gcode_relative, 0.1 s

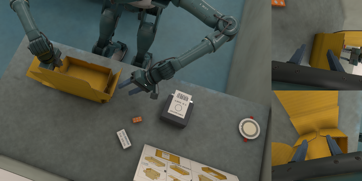R 539 -115 86, 0 1 -100, -99 -10 0, 53. L 506 221 99, 47 -65 -59, 7 -65 76, 60. Base. Camera 802 394 1080, -30 -13 -95, -39 92 0

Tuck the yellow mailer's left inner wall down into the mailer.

T1 G91 G1 X0.0 Y0.0 Z0.0 A0.0 B0.0 C0.0 S52.2
T2 G91 G1 X1.2 Y-14.0 Z0.4 A-0.1 B-1.2 C1.7 S59.7
